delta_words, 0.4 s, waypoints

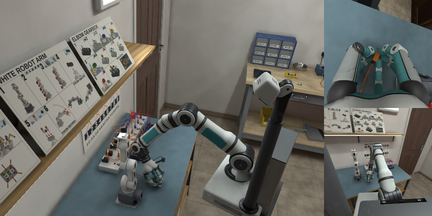R 38 1269 1179, 49 75 -45, -81 21 -54, 20, tips 0 -18 144, 15 -5 143, 9 13 143, -9 17 144, -17 -9 145. Base. Camera 1289, 3 53 85, 100 -5 0

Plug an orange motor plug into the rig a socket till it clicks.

R left 2 up 11 away 2 tipaway 1 tipleft 1 close 2t500500500i501500501m500500500r499496499l503504498 B500500500
